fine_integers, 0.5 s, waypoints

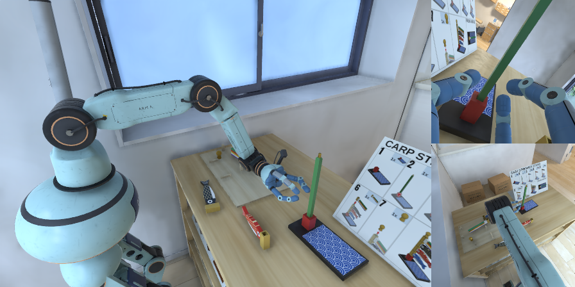R 552 -251 116, 10 -99 4, -99 -10 4, 27, tips 0 -38 147, 11 7 146, -11 7 146. Base. Camera 140 -685 606, 30 83 -47, 93 -37 -7
55191,-25090,11579,12670,-11095,12720,2655,0,-3776,14683,1119,676,14643,-1114,669,14650,0,0,0

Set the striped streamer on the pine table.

57767,-8109,13648,15923,-14929,9912,2679,0,-3775,14698,1070,666,14572,-1147,719,14691,-19,5,0
